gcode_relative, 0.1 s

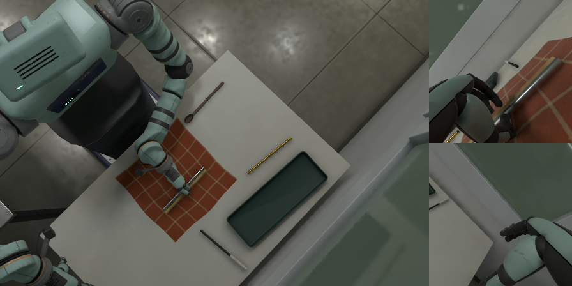R 472 -324 408, 0 0 -100, 100 0 0, 81, tips 13 -10 103, 18 89 104, 3 90 105. L 485 -8 8, 42 0 -91, -91 -1 -42, 8, tips 15 -25 91, 15 -55 92, 5 -36 62. Base. Camera 580 39 1451, -9 9 -99, 72 70 0

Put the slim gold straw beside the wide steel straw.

T2 G91 G1 X0.9 Y0.6 Z6.0 A0.0 B0.0 C0.0 S9.3
